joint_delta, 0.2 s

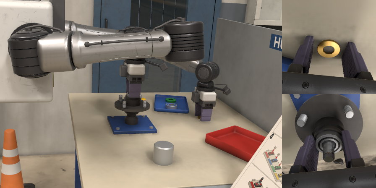R joints 98 14 -98 119 94 -81 105, 357 26 126, 0 0 -100, 0 -100 0, 41. L joints 85 13 -103 59 94 -75 46, 651 85 12, 0 0 -100, 0 -100 0, 50. Torso joints 293. Base. Camera 89 -1163 471, 23 93 -28, 97 -23 6

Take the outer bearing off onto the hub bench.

R502500503500504498499490 L503501502502501497501500 B500500500
